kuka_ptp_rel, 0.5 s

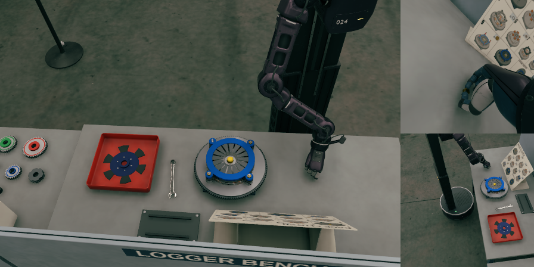R joints 24 27 -77 78 -8 -66 106, 406 -132 848, 0 0 -100, 89 -46 0, 4, tips 15 25 90, 16 47 92, 6 36 56, -8 33 50, -18 33 45. Torso joints 925. Base. Camera 1072 -592 2170, -58 3 -81, 16 98 -7

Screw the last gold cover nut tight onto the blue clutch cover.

PTP_REL {A1 0.33, A2 2.33, A3 0.88, A4 6.16, A5 1.32, A6 -3.78, A7 -1.78}
GRIP(0.0)
SET_thumb({thumb_x -0.9, thumb_y 0.0, thumb_z 0.0})
SET_middle({middle_x 0.0, middle_y 1.0, middle_z -1.9})
SET_ring({ring_x 0.2, ring_y 0.8, ring_z -2.3})
SET_little({little_x -0.4, little_y 1.1, little_z -1.1})
